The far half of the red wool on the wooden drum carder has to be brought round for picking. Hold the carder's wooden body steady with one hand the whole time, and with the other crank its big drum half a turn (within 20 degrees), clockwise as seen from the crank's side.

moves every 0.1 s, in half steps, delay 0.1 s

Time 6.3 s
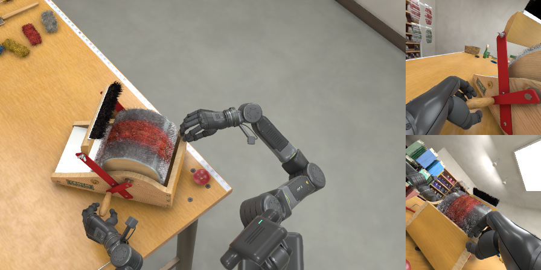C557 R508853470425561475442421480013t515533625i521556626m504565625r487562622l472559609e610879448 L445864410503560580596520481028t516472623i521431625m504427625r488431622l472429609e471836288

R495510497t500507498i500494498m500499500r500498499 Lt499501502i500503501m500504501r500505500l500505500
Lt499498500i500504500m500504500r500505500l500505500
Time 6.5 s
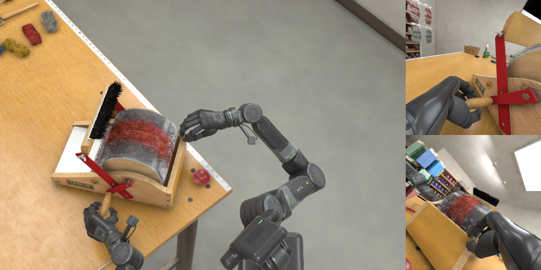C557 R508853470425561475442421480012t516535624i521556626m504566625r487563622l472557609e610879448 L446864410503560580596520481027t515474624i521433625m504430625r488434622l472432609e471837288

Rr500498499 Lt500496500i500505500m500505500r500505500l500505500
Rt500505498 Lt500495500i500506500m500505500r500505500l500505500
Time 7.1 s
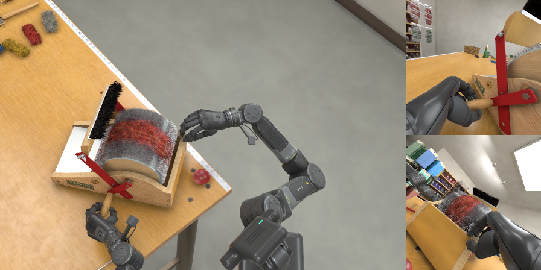C557 R508853470425561475442421480011t516536623i522557626m504567625r487563622l472556609e610879448 L446864410503560580596520481022t515474625i521436626m504438626r488443622l472442609e471837288

Lt502477494i500513497m500502498
Lt501484496i500508498m500501498l500498500
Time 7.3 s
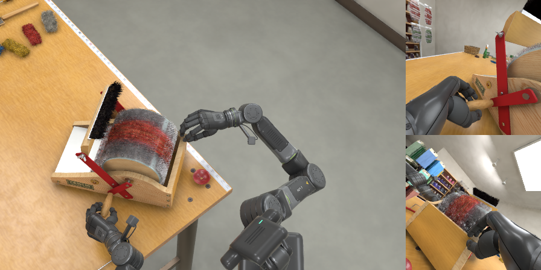C557 R508853470425561475442421480011t516536623i522557626m504567625r487563622l472556609e610879448 L446864410503560580596520481019t515472624i521438625m504438626r488444622l473442609e471837288

L496498498t501482495i499510497m500504498
L491496500t502480494i499512496m500506498
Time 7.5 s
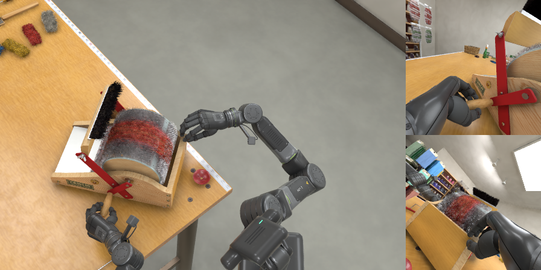C557 R508853470425561475442421480011t516536623i522557626m504567625r487563622l472556609e610879448 L446864410503560580596520481018t515471624i522437626m504437625r488444622l473441609e471837288

L487492500
L481486502
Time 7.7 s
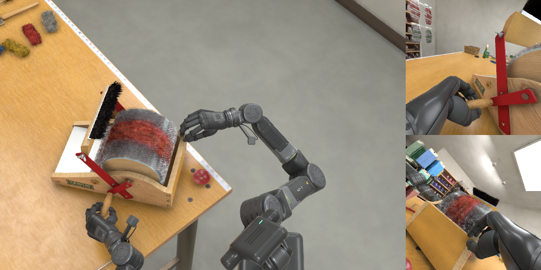C557 R508853470425561475442421480011t516536623i522557626m504567625r487563622l472556609e610879448 L445863410503560580596520481018t515470624i521438626m504437625r488444622l472441609e471836289

L479480503
L471470504
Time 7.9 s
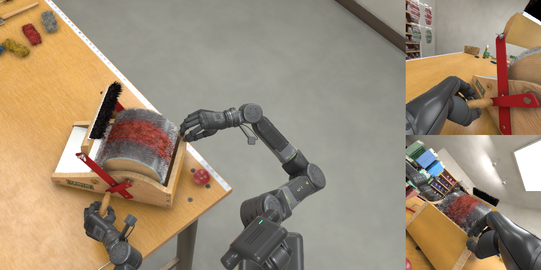C557 R508853470425561475442421480011t516536623i522557626m504567625r487563622l472556609e610879448 L444862410503560580596520481018t515470624i522438626m504437626r488444622l472441609e471835289

L469462504e503462508
L471452504e504450509
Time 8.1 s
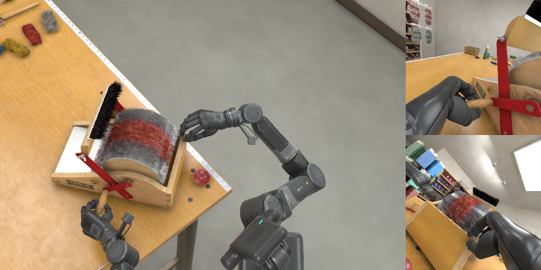C557 R508853470425561475442421480011t516536623i522557626m504567625r487563622l472556609e610879448 L441859411503560580596520481018t515470624i522438626m504437626r488444622l472441609e472832290

L474444503t502478492i499514495m501507497
L479436501t502475491i499515494m501508496
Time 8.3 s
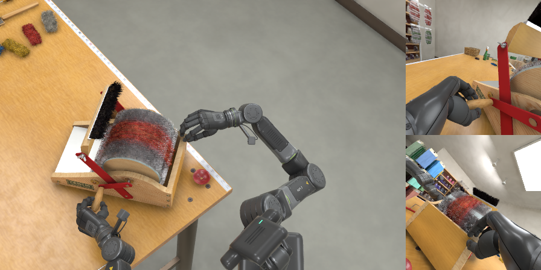C557 R508853470425561475442421480011t516536623i522557626m504567625r487563622l472556609e610879448 L438854411503560580596520481018t515470624i522438626m504437626r488444622l472441609e472826291

L487432500t503473490i499517494m501509496
L496430498
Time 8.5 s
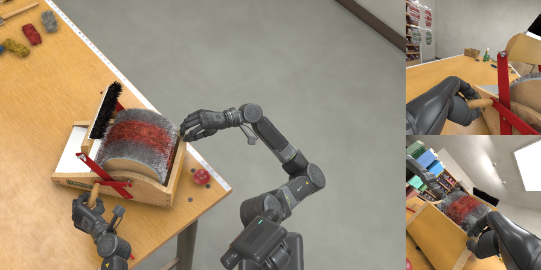C557 R508853470425561475442421480011t517536623i522557626m504567625r487563622l472556609e610879448 L437848412503560580596520481017t515469624i522437626m504437626r488444622l472441609e473822291

L504432497e513446502
L513434496t502475490i498518493e513446500
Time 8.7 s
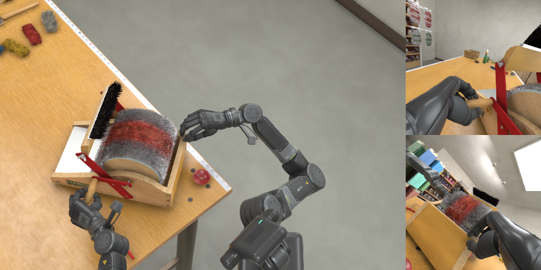C557 R508853470425561475442421480011t516536623i522557626m504567625r487563622l472556609e610879448 L436841412503560580596520481017t515469624i522437626m504436626r488444622l472441609e474817291

Re502498501 L523436494e513450496
L531440491e513458493
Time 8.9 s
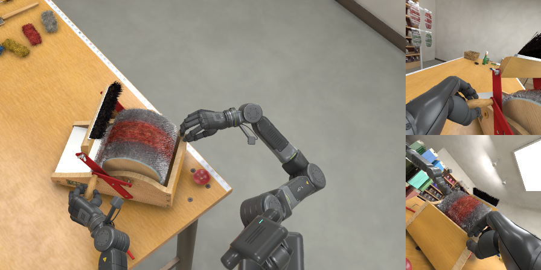C557 R508853470425561475442421480011t516536623i522557626m504567625r487563622l472556609e610878448 L438835411503560580596520481017t515469624i522437626m504436626r488444622l472441609e475812291

L538446490e513460491
L546450489
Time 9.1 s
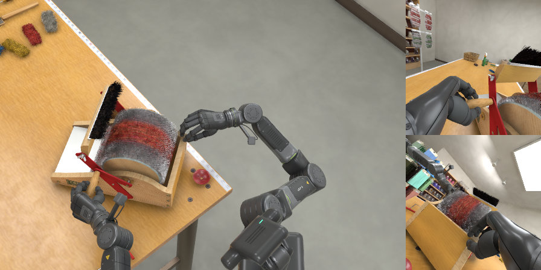C557 R508853470425561475442421481011t516536623i522557626m504567625r487563622l472556609e610878448 L441829411503560580596520481017t515468624i522437626m504436626r488444622l472441609e476808289

L551458488
L555468488
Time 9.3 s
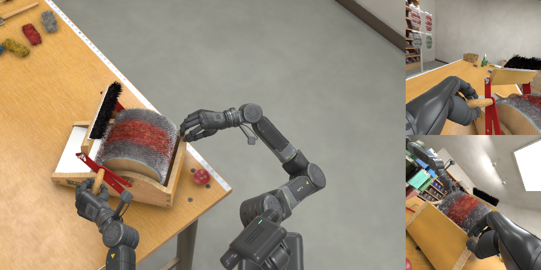C557 R508853470425561475442421481010t516536623i522557626m504567625r487563622l472556609e610879448 L446824410503560580596520481017t516468624i522437626m504436626r488444622l472441609e478805288

L560476488
L563486487e511476487
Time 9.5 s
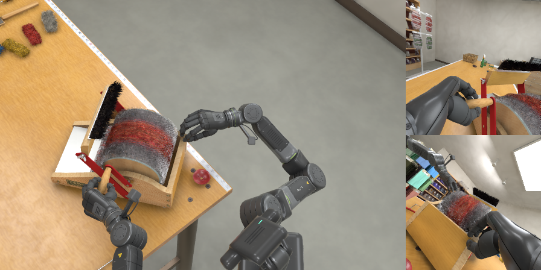C557 R508853470425561475442421481010t516536623i522557626m504567625r487563622l472556609e610879448 L452821409503560580596520482017t516468624i522437626m504436626r488444622l472441609e479803286

L561494486e510478489
L558502487e508484493
